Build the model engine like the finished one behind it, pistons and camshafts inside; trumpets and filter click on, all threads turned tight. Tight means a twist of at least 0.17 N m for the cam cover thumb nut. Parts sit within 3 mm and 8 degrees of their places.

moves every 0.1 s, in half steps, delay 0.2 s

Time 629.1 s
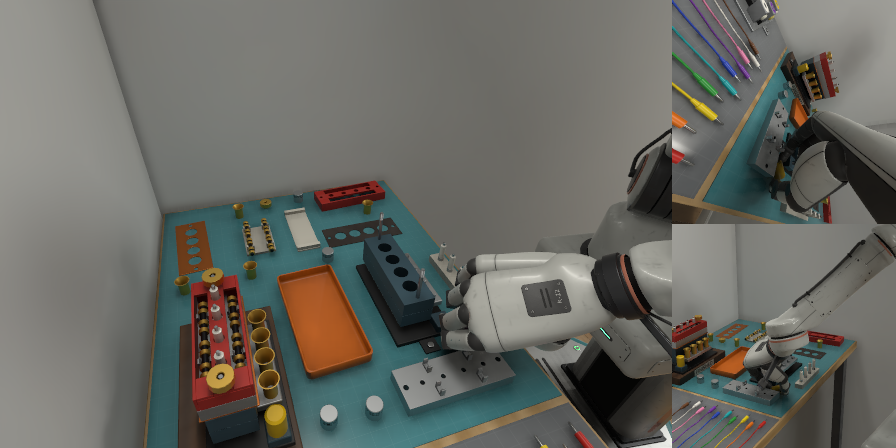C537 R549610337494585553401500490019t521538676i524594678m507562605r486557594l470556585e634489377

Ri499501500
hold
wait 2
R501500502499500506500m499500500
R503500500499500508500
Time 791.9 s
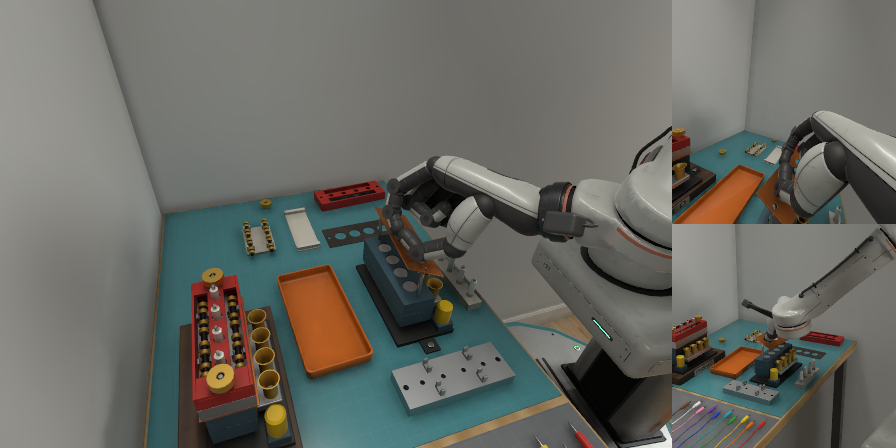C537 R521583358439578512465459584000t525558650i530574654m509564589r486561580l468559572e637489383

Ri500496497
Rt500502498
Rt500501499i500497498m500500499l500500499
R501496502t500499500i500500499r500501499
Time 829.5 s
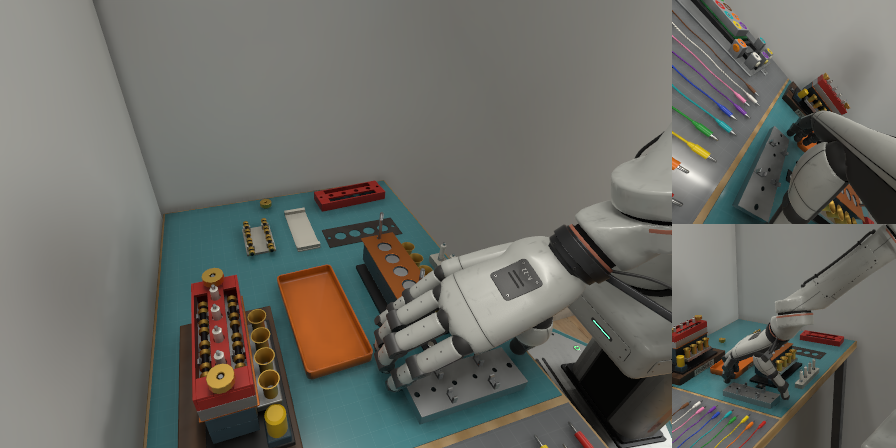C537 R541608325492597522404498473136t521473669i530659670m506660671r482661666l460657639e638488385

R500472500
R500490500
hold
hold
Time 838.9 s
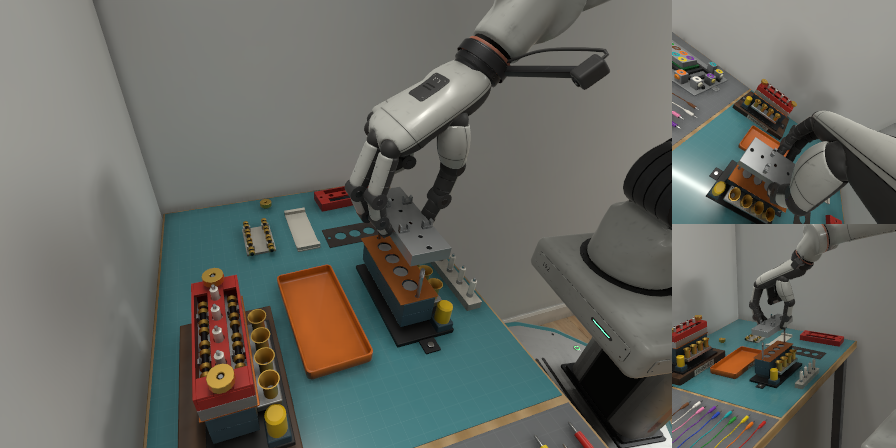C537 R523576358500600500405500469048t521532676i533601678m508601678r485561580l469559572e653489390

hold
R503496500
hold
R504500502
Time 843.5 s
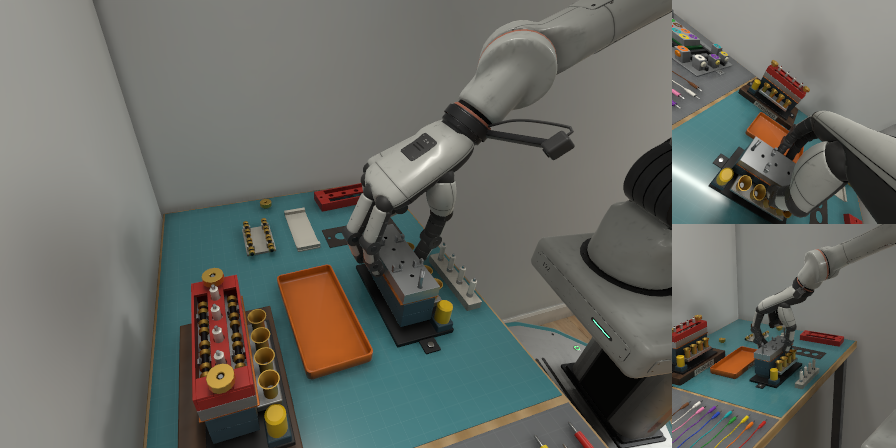C537 R524592358499600500405500469062t521525677i534608678m509608678r485559582l469558574e648488390

Ri500499500r500499507l502498504
Rt500501500l501498504
R500490500r500500503l501499504
R500472500
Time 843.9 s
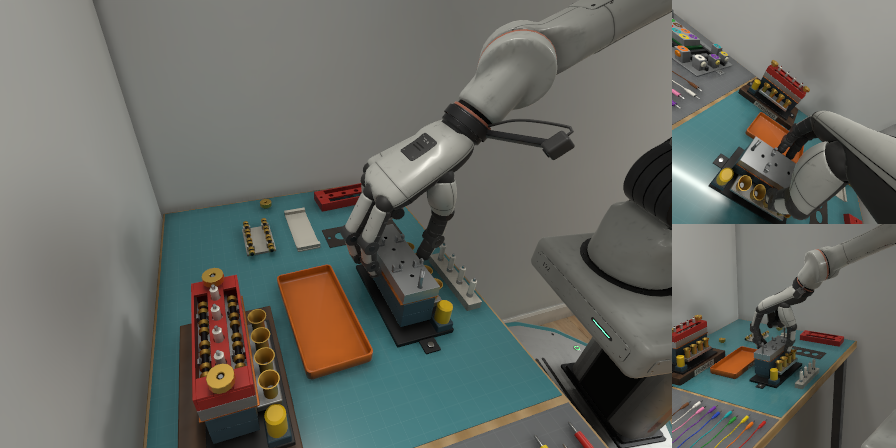C537 R524592358499600500405500469065t521523677i534609678m509609678r486557591l470555581e648488390

R501466502r500500501l500500502
R503478500
hold
hold
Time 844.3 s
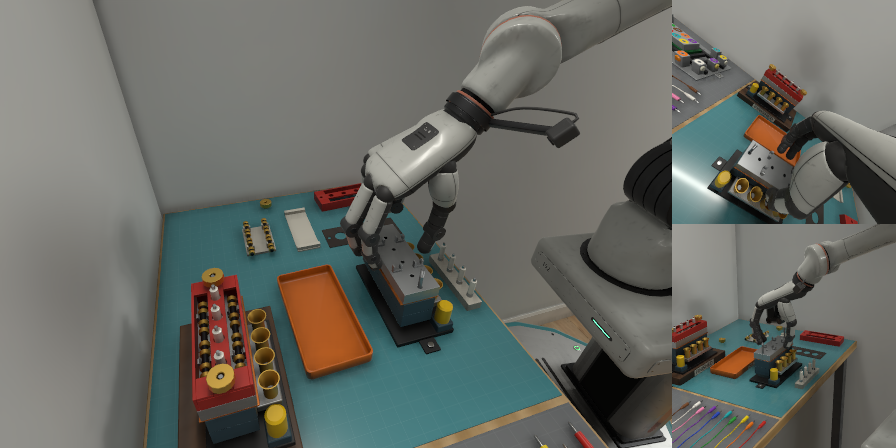C537 R524587358499600500405499469064t521524677i534609678m509609678r486557594l469555584e650488390

hold
Rt501499500i500502500m500499499
Rt500492501i498510502m499489496
Rt500478502i494524502m498468474
Rt500469500i493530499m499457448
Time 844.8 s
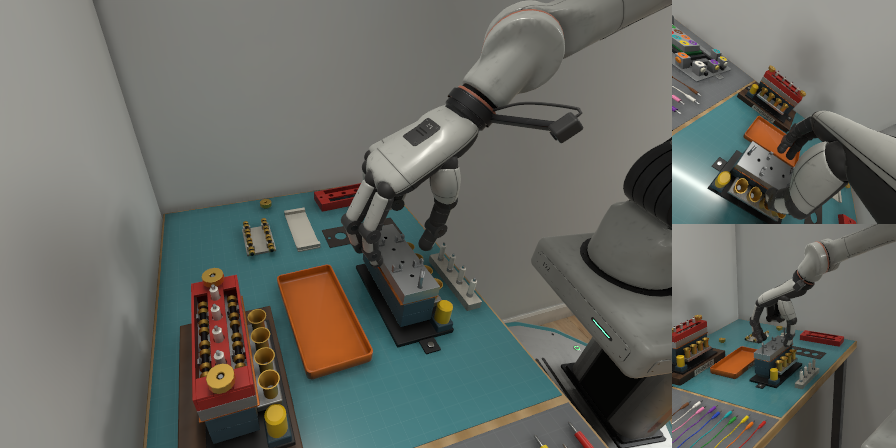C537 R524587358499600500405499469067t521522677i533613679m509606677r486557594l469555584e650488390

Rt501471497i492526496m501469443
Ri493514496m502488459
Rt500493498m501497485
Rm500500493
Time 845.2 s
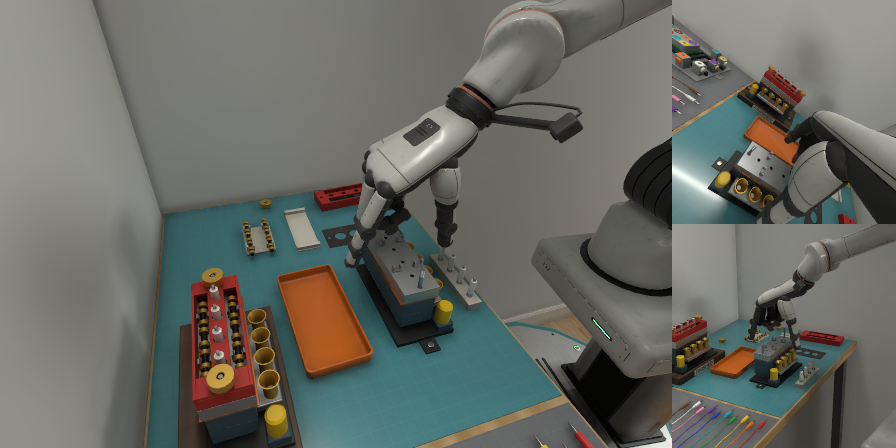C537 R524587358499600500405499469097t522487676i523648677m509562612r486557594l469555584e650488390

hold
hold
hold
hold
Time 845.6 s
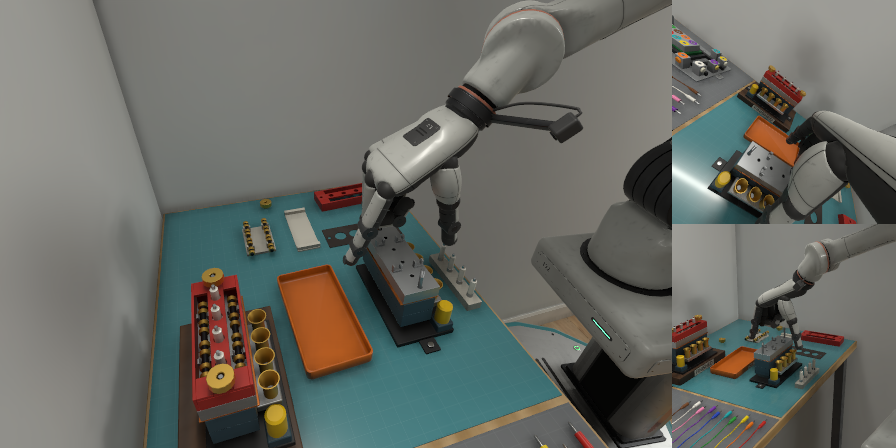C537 R524587358499600500405499469097t522485675i521644678m509562606r486557594l469555584e650488390

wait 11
R501490502t500510501i500496500
R498478501t500515501i500491500
R497472503t500515501i500492500
R494470505t499513500i500494498
R483474511500500497500t500513500i500492499
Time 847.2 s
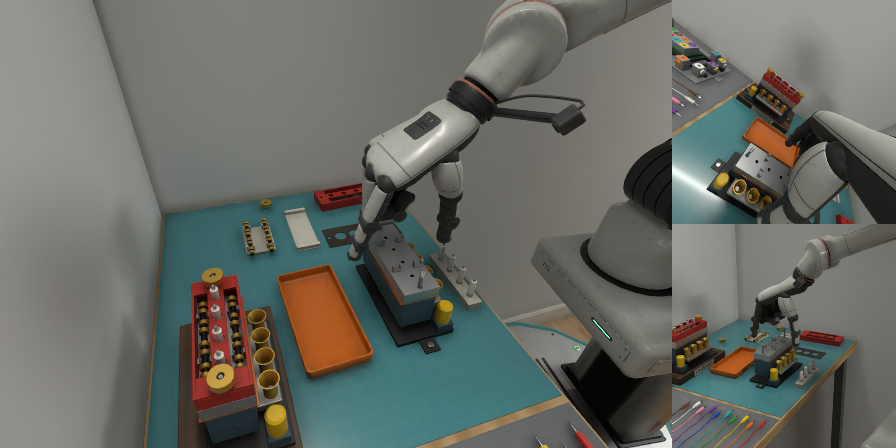C537 R524584358499600500405499469077t522499677i521634679m509562606r486557594l469555584e651489390

R471480516t500513500i500489500
R461490519500500497500t500512500i500487500
R459496523500500497500t500509498i500488500
R458502524502500496500t500509493i500488493
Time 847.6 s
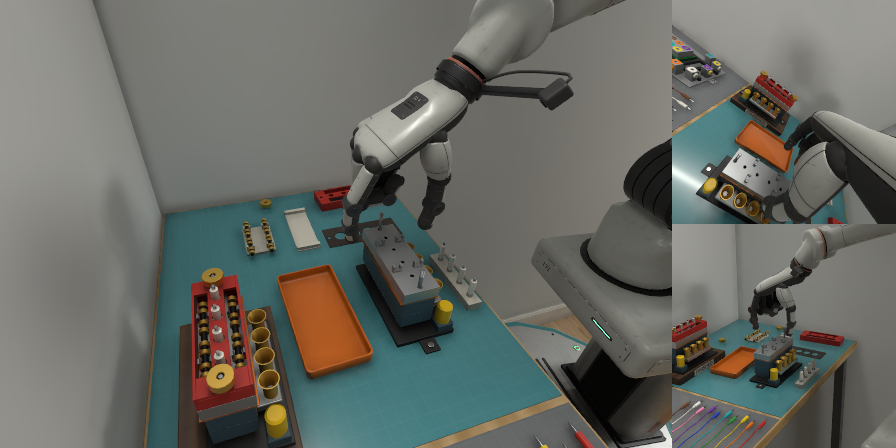C537 R518579361501600500405501469055t521515677i521621678m509562606r486557594l469555584e646488389

R459506523t500509486i500488485
R458508521502500496500t500507487i502488480
R459508523i502490487
R459510523503500497500t502506491i502490494
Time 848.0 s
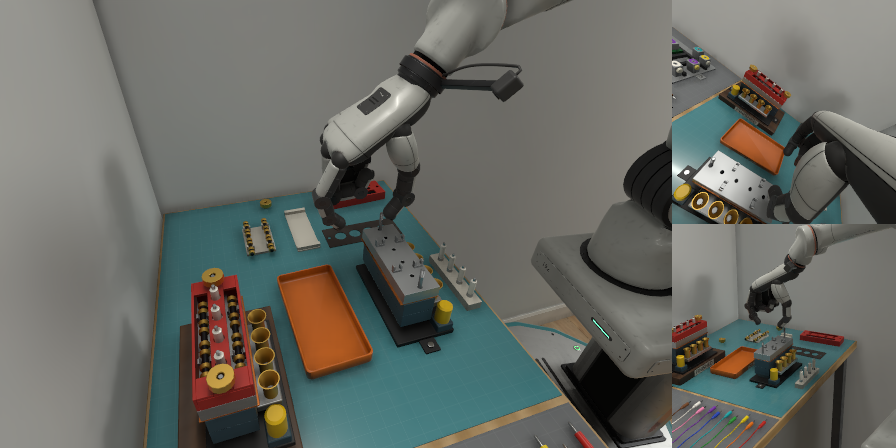C537 R508581366505600501405505469033t522528663i522602662m509562606r486557594l469555584e635488388

R461512522502502496500t502511493i501491499
R461512522502502496500t502511496i502489500
R461512522502500496500t501507499i501495500
R462512520t501504500i501495500
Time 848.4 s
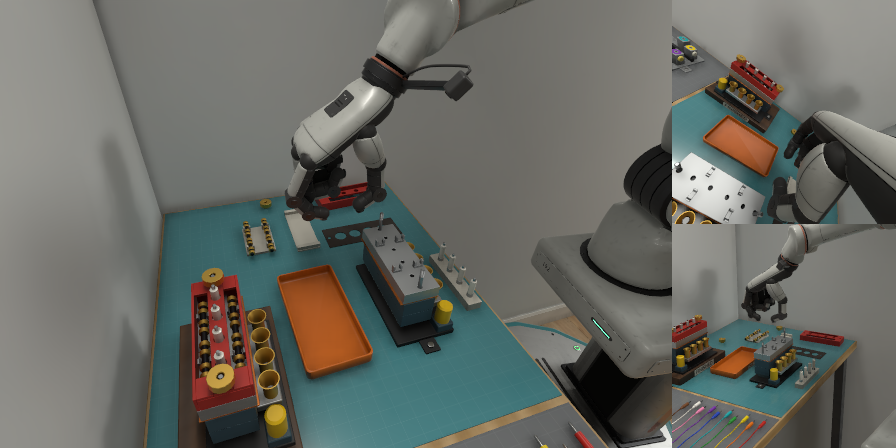C537 R499584371509600503405509469016t524539655i525590657m509561605r486557594l469555584e624490388

R461514522503500497500t500506500i500498500
R461516522502500496500t500499499i500497499
R461516522502500496500t500506497i501490496m500500497r500500497l501501498
R461516522502500496500t500502500i500499500m500501500r500500501l501500500
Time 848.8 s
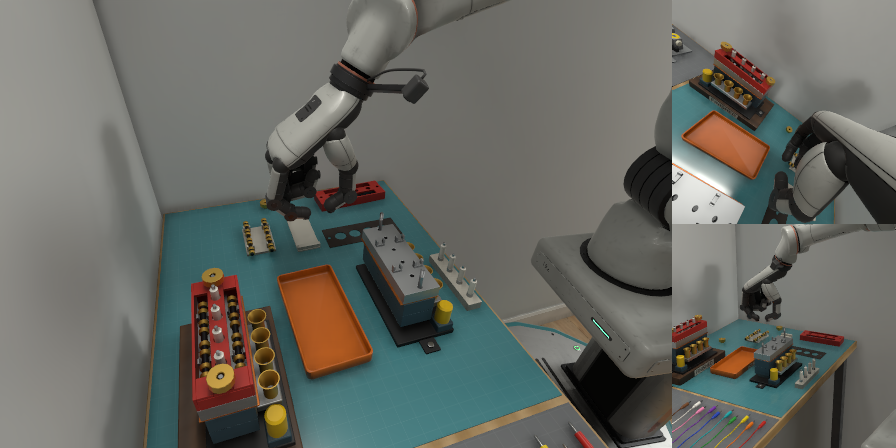C537 R491587376513599504406513469008t524544655i525586657m509561605r486557594l469555584e612493389

R462516520502500496500t500505499i500497499m500501500r500500499l501500500
R464518522t500501501i499504501m500500502r500500501l500500501
R464516522502500499500i499503501m500500501
R462516520502500496500
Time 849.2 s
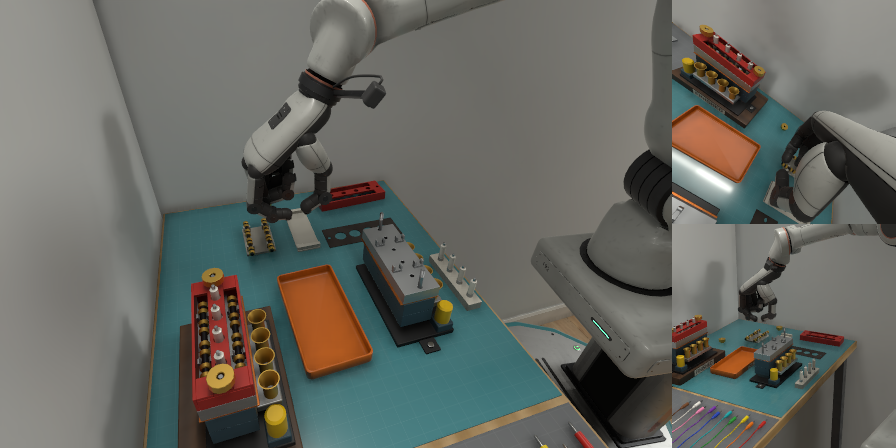C537 R482591381516599505406517469003t524548654i526583656m509562604r486557593l470555584e602498390

R462518520502500496500
R465520521503500497500
R467520519502500499500
R467518517500500497500
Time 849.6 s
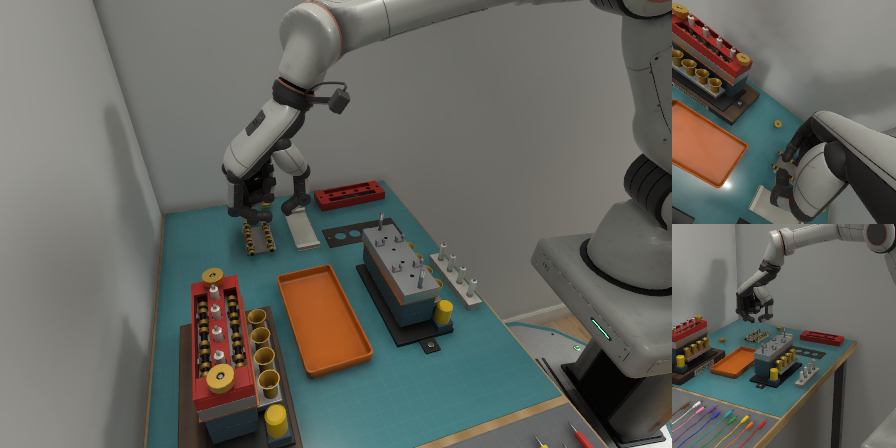C537 R474595385520598507407521469005t525548654i525585657m509562605r486557594l469555584e591504391

R468518518
R471518516502500499500
R476516515m499500500
R477516513502500499500
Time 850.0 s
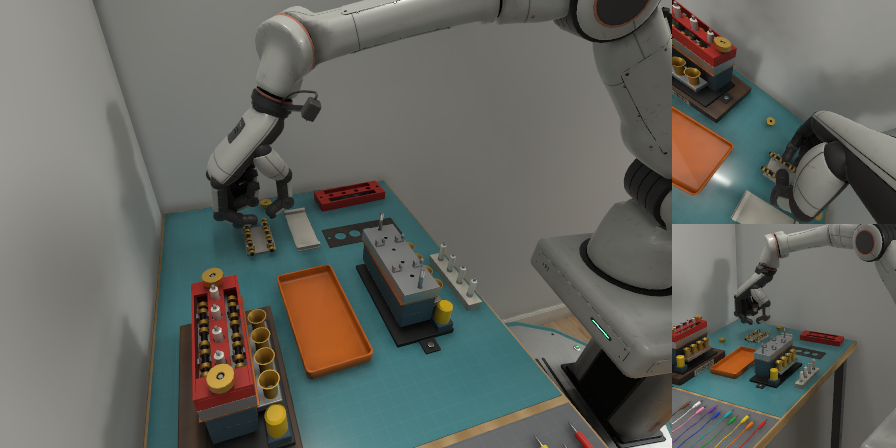C537 R466600389523597507408524469005t524548654i525585657m509562605r486557594l469555584e583511393

R479516512i501500500
R480516511
R485514510
R489512509500502500500
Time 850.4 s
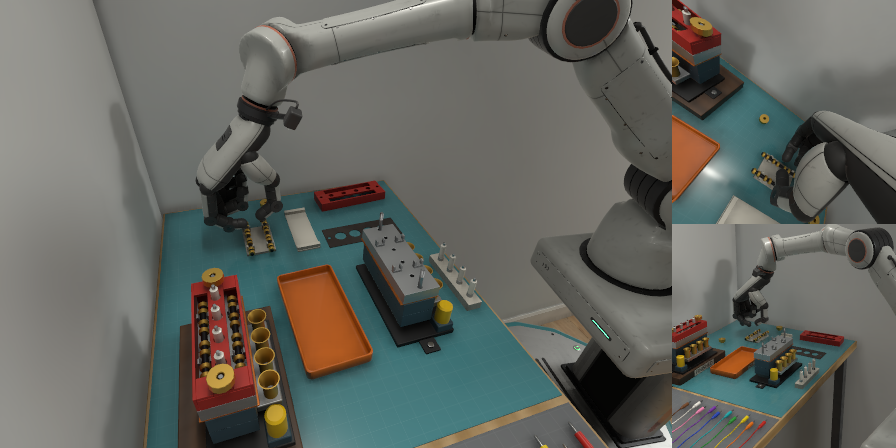C537 R461604392524597508408525469005t524548654i526585657m508562605r486557594l469555584e577517394

R489512506
R493514504
R497510503
R500506503i499500500
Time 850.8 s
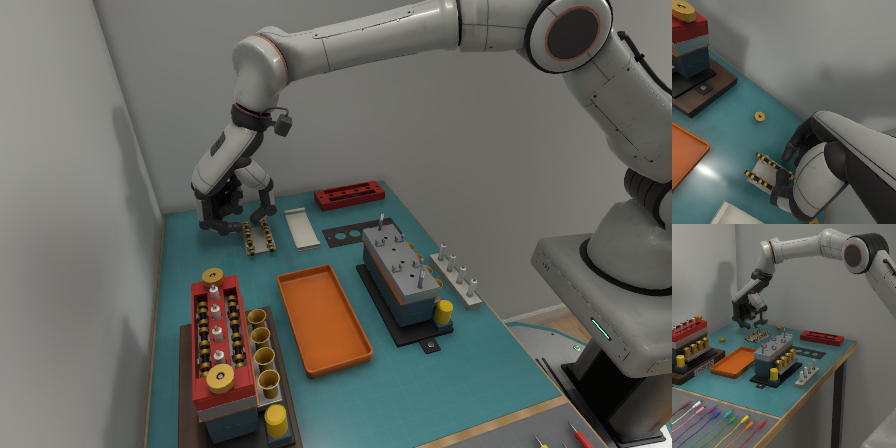C537 R459607393524597507408525470005t524548654i526585657m508562605r486557594l469555584e574520395

Rm501500500
hold
hold
hold
hold
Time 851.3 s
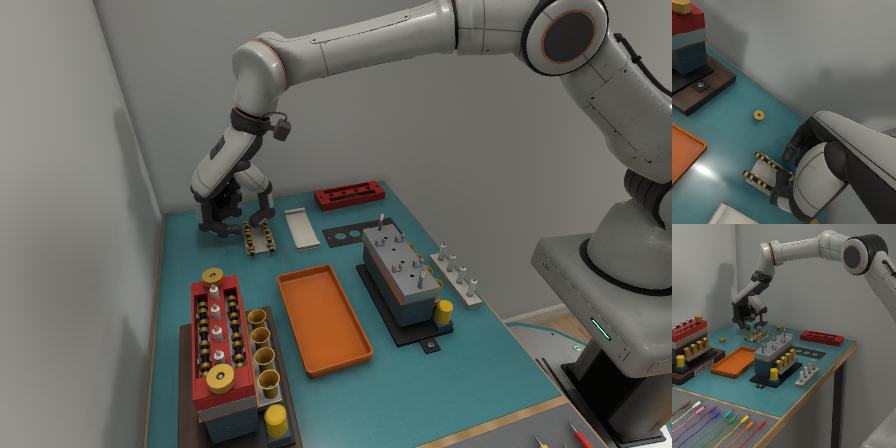C537 R458608394524597507408525470005t524548654i525586657m509562605r486557594l469555584e574521395

R503496497
hold
hold
hold
R501514502
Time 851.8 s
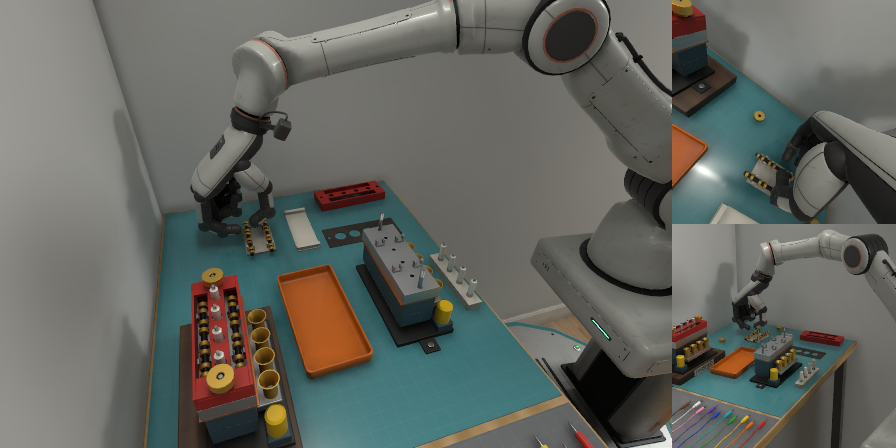C537 R459608393524597507408525470005t524548654i525586657m509562605r486557594l469555584e574520395

R501528502
R501532502
R501520502
R503508500
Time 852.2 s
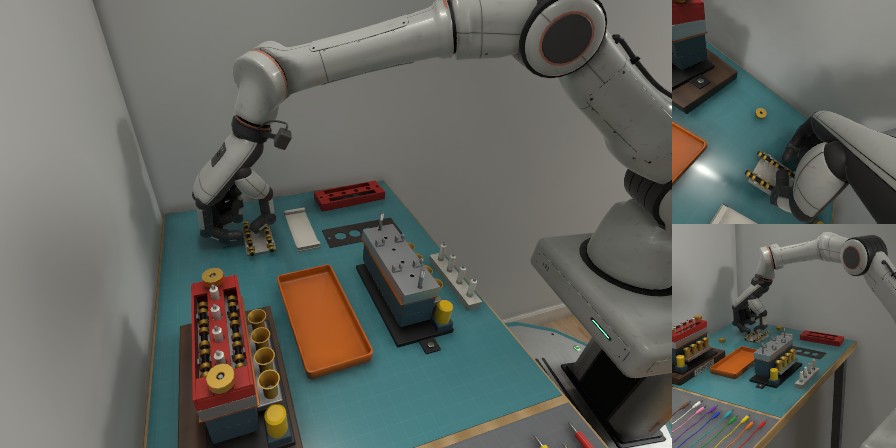C537 R459613394524597507408525470005t524548654i525586657m509562605r486557594l469555584e573522395

hold
hold
Rt500503500i500497500
Rt500505500i501495500
Ri501495500
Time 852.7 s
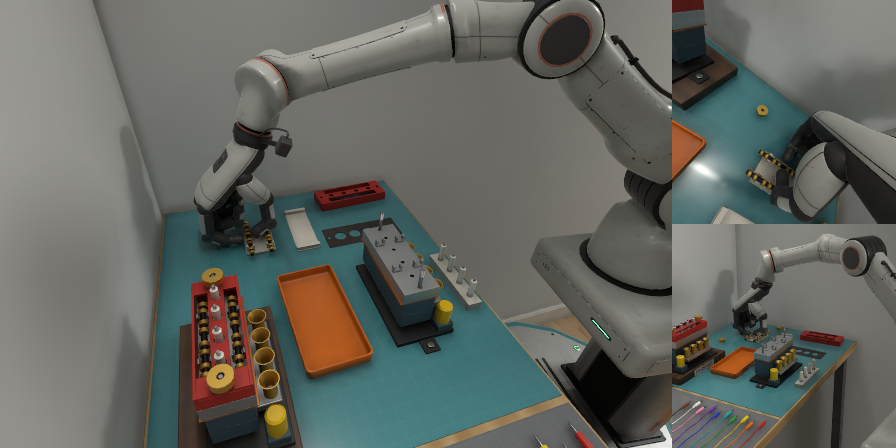C537 R459614394524597507408525470005t524548654i525586657m509562605r486557594l469555584e573522395

Rt500503500i500499499
Rt500503500
Rt500503500i500500499
Rt500499499i500497499
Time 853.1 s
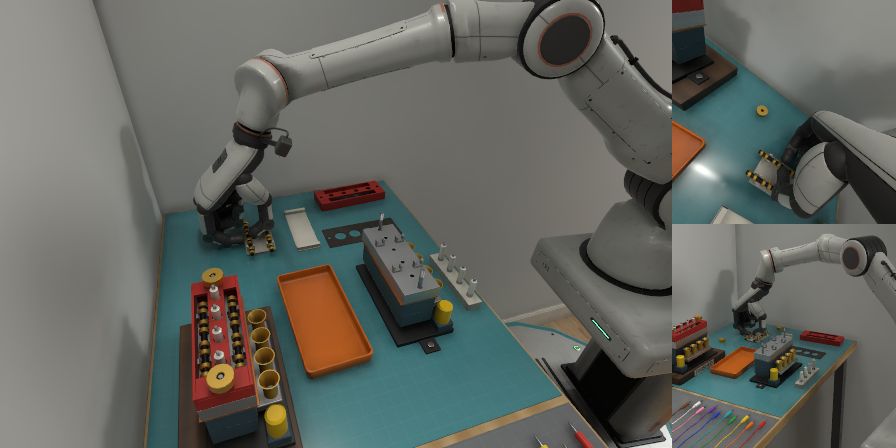C537 R459614394524597507408525470000t525553655i526583657m509562605r486557594l469555584e573522395

Rt500501498i500495498m500500497r500500498l501500498
Rm500500496r500500496l501501497
Rm500500495r500500496l501501496
Ri500498500m500500496r500501496l500501497
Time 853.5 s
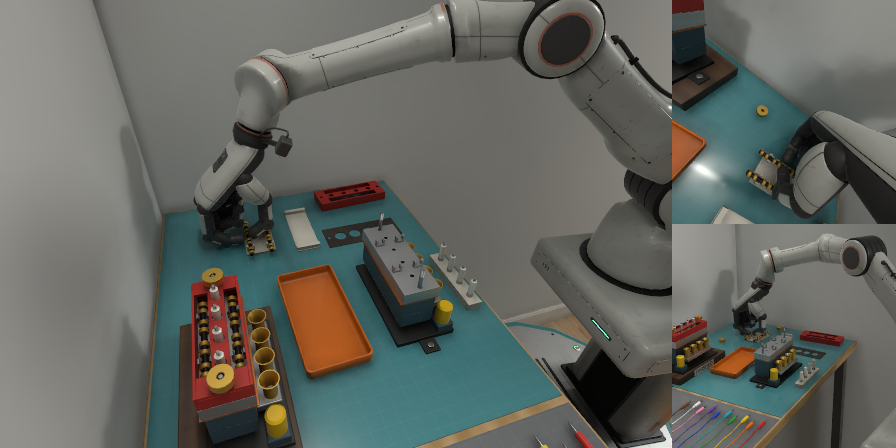C537 R458614393524597507408525470000t525553653i526581656m509562603r486557592l470556583e573522395

Rt500501500
Ri500499500m500500498r500501498l500500499
Rt500502500i500499500m500500498r500501498l501500498
Rm500501496r500501497l501501497
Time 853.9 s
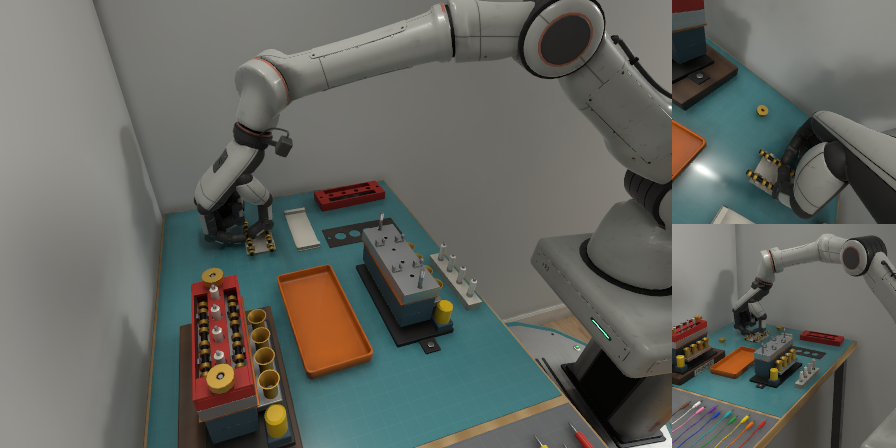C537 R459614394524597507408525470000t525554653i526578655m509562598r486558588l469557579e573522395

R501494502t500502500i500498500r500501497
R501486502m500501497r499501497l500501498
R502478499t500503499m500500498r499501497l500501498
R502474499t500504499i500497499m500500497r499501497l500501498
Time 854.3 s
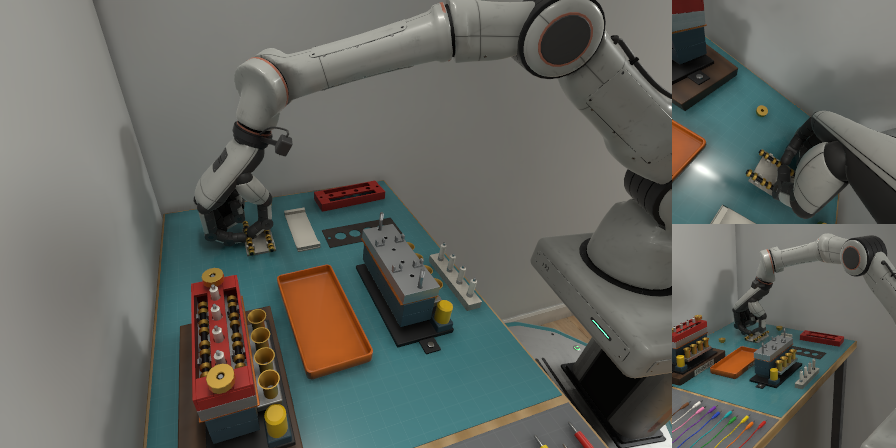C537 R459613394524597507408525470000t525555654i526577656m509563594r486559584l470558576e573522395

Rm500500497r500501497l500501498
R501494502500498500500i501496498m500501497r500502497l500500498
Rt500504498
hold
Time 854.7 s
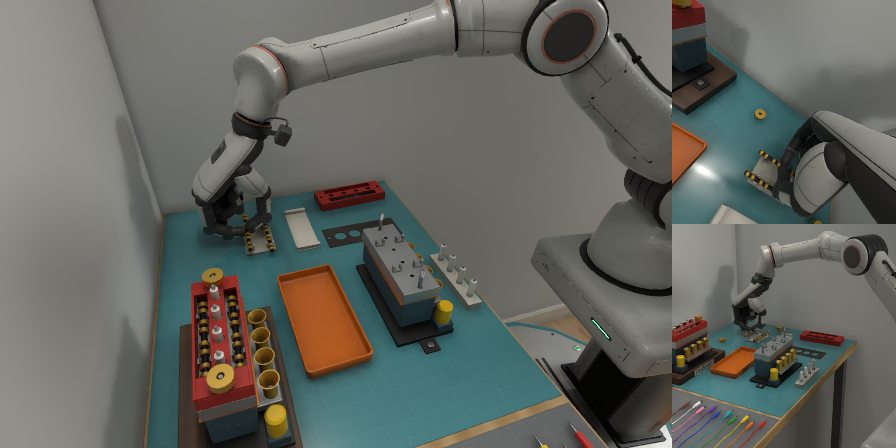C537 R459610394524597508408525469000t525556654i526577656m509563590r486560581l469559573e574521395

R504494499
R515474493
R531452485500500503500
R555432476498500507500i501495498
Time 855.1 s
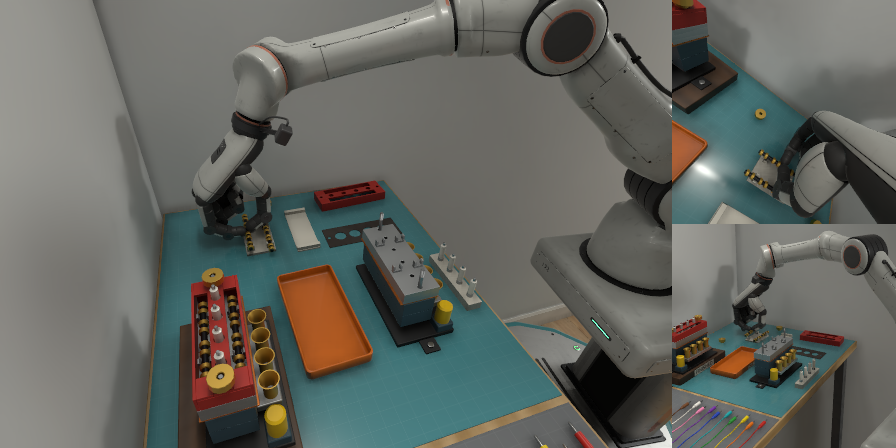C537 R460608393524597508408525469000t525556654i526577656m509564590r486561580l469559573e575519395

R574422468498500510500
R586418463496500511500
R589426461495500509500t500505498
R594430457496500511500t500506497i501494496
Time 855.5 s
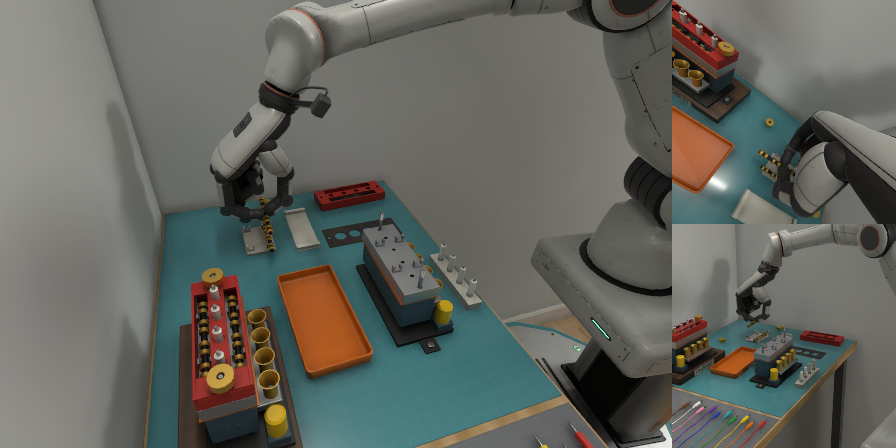C537 R474593386516598506407517469000t525555654i527577657m509564590r486561580l469559573e594503392

R597434457496500511500t500507497i501493496
R601438456493500511500t500508496m500500499
R603446455493500511500t501509496i502492496l501501499
R606458452496500511500
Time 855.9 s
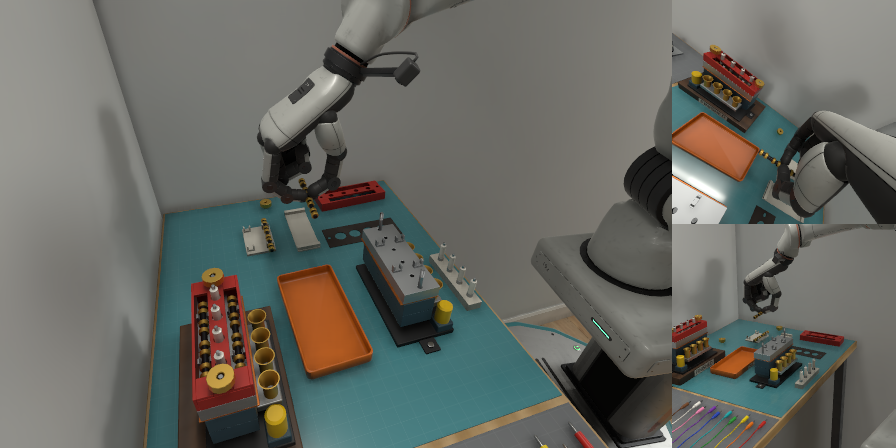C537 R494578376506600502405506469000t525556654i526577657m509564589r486561580l469559573e622491389

R609470450495498509500i501492495
R606498452495498509500i501491495
R594526460495500507500
R568552470497500503500
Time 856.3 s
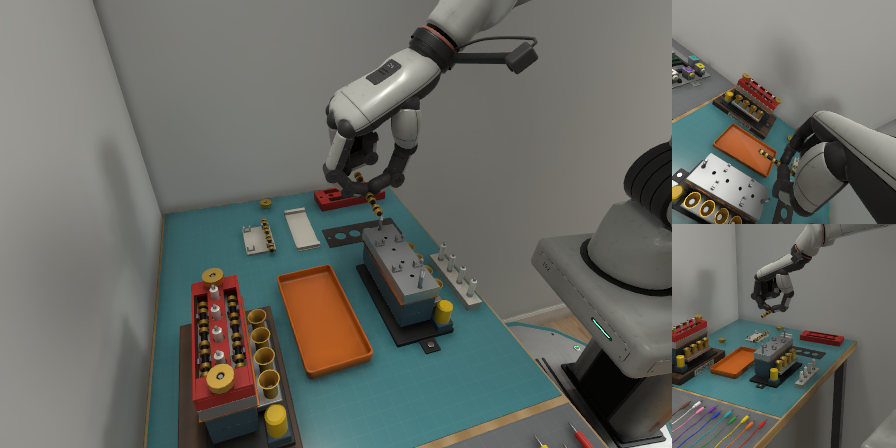C537 R516573366495600499405495469000t525556655i526577656m509564589r486561579l469560572e650488389

R542566481498498501500
R518564490
R507550496497500500500
R503528500
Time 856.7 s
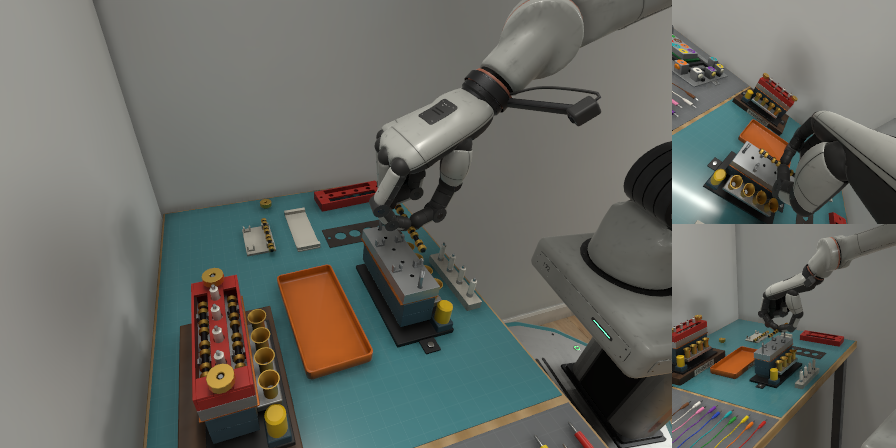C537 R527585361492600498405492468000t525556655i527577656m509564589r486561579l469560572e658489391

hold
hold
Rt500506497i501494497
Rt499504498i500496498
R498500501m500500501l500499501
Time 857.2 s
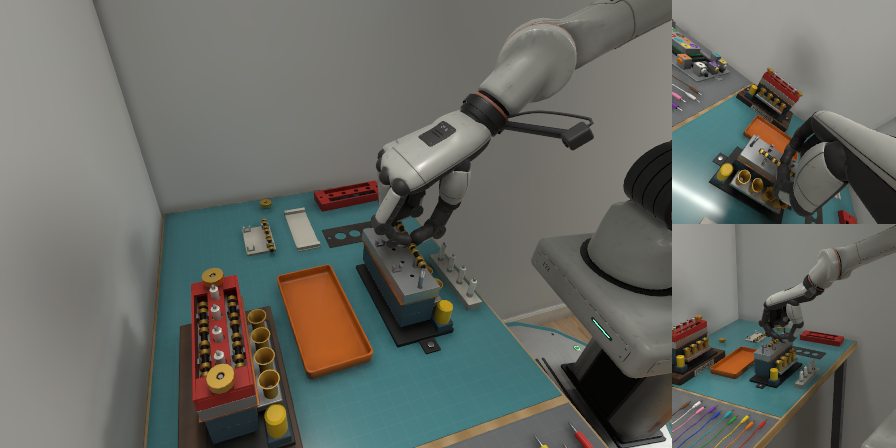C537 R527589361492600497405492469000t525556655i527577656m509564589r486561579l469560572e657489391

hold
Rr500500501
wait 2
R501500502500498500500
R501500502499494498500
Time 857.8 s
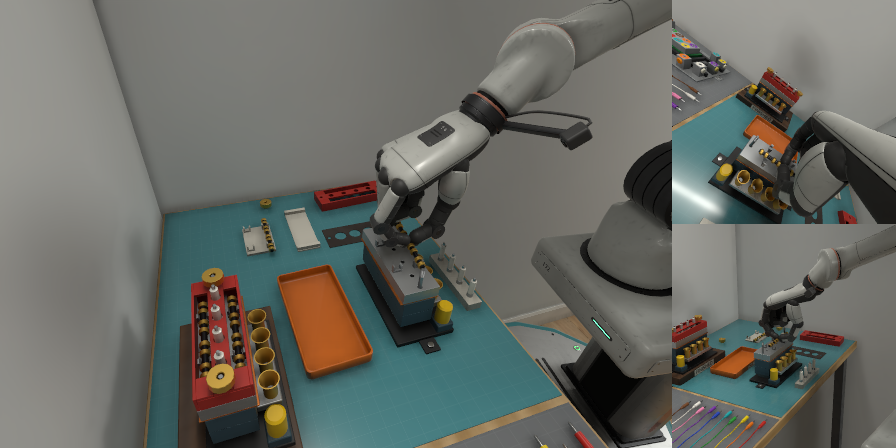C537 R527589361492600497405492469000t525556655i526577657m509564590r486561580l468559573e657489390

R501502502497492500500
R500506500497496500500
R501510502i501495497l501500500
R501510502i501496498r500500499
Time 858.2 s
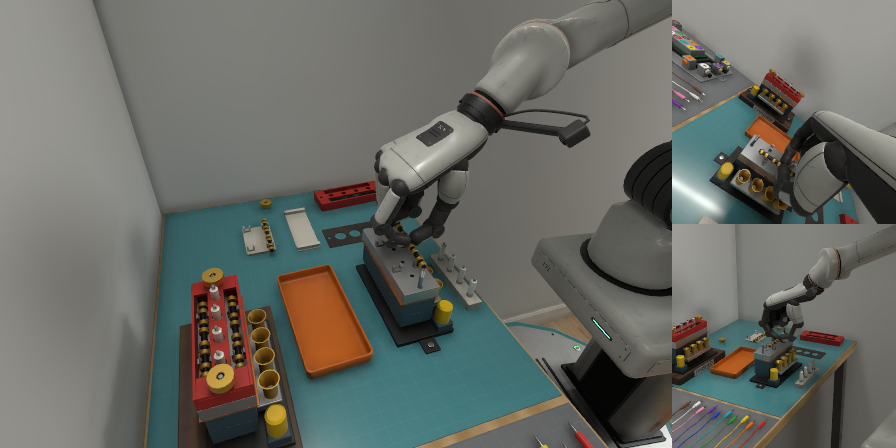C537 R527590361493600496407492465000t525556655i526577657m509564590r486561580l468559573e656489390

R501510502
R500510500
R498510501
hold
